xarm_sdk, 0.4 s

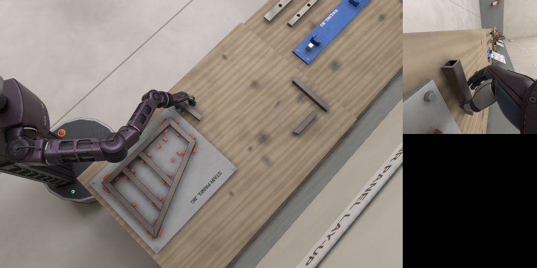R 677 -75 876, 35 -49 -80, 81 58 0, 33, tips 13 16 105, 18 62 106, 3 63 105, -10 63 102, -23 65 92. Base. Camera 600 -566 2347, 7 24 -97, 96 -27 0
arm.set_servo_cartesian([676.8, -74.6, 876.0, -180.0, 36.9, 125.5])
arm.set_gripper_position(353)
arm.move_thumb(12.8, 16.4, 104.9)
arm.move_index(18.0, 61.9, 105.8)
arm.move_middle(3.3, 62.9, 105.5)
arm.move_ring(-10.5, 62.7, 102.4)
arm.move_little(-22.9, 65.2, 92.0)
base.move(0.0, 0.0, 0.0)

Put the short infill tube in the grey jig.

arm.set_servo_cartesian([677.4, -74.1, 867.0, -180.0, 36.9, 125.4])
arm.set_gripper_position(85)
arm.move_thumb(12.9, 24.0, 104.9)
arm.move_index(18.0, 52.0, 105.8)
arm.move_middle(3.3, 55.6, 105.5)
arm.move_ring(-10.4, 55.5, 102.5)
arm.move_little(-22.8, 59.4, 91.9)
base.move(0.0, -0.1, 0.0)
